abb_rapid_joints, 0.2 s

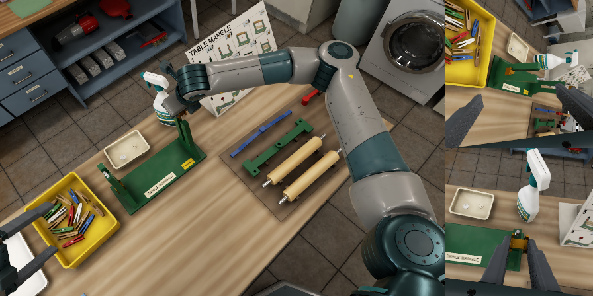R joints 84 71 -81 105 -117 82 65, 649 -532 270, 40 -24 -88, -49 -87 1, 29. L joints 87 12 -90 48 135 -61 23, 798 -76 298, 1 -79 -62, 1 -62 79, 128. Torso joints 839. Base. Camera 313 -73 994, 20 -45 -87, -94 -34 -4
T_ROB_R: MoveAbsJ [83.6,70.6,-80.5,105.3,-116.7,81.8,65.0], vmax, fine, tool0;
T_ROB_R: g_MoveTo 28.9;
T_ROB_L: MoveAbsJ [87.4,12.1,-89.8,47.5,134.9,-60.7,22.6], vmax, fine, tool0;
T_ROB_L: g_MoveTo 128.0;
Set_torso [838.5];
Set_base [0.0,0.0,0.0];

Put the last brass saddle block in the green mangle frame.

T_ROB_R: MoveAbsJ [82.3,70.4,-80.7,105.0,-117.6,80.0,65.2], vmax, fine, tool0;
T_ROB_R: g_MoveTo 0.0;
T_ROB_L: MoveAbsJ [87.4,12.2,-89.8,47.8,134.9,-60.6,22.7], vmax, fine, tool0;
Set_base [0.0,0.1,0.0];
